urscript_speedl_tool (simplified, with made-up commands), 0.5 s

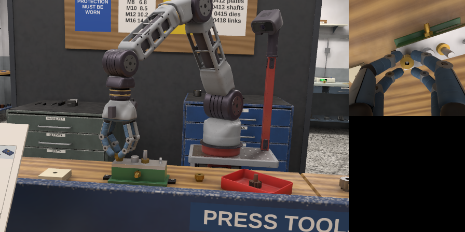R -149 276 996, 0 100 0, 93 0 -37, 14, tips 19 -15 147, 18 15 147, -18 15 147, -18 -15 147. Camera 363, 1 17 99, 100 -3 0

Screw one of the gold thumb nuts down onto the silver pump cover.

speedl(in_tool([0.001, 0.001, 0.011, 0.00, 0.01, -1.79]), a=5)
rq_move(228)
set_thumb([0.000, 0.000, 0.000])
set_index([0.000, 0.000, 0.000])
set_middle([0.000, 0.000, 0.000])
set_ring([0.000, 0.000, 0.000])
